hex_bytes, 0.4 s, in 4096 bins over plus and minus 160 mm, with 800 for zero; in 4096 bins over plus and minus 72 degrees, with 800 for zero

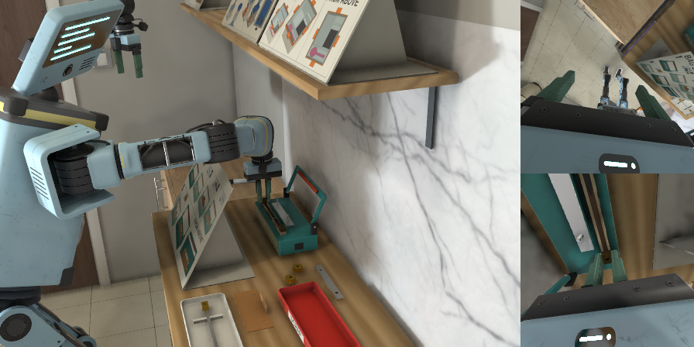R -26 720 1565, 0 100 0, -97 0 -26, 15. L -443 343 1774, 0 100 0, 67 0 -75, 110. Base. Camera 799, -2 38 93, 100 5 0

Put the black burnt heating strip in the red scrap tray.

81B8016BB800800800FFF800800800800800800000800800800
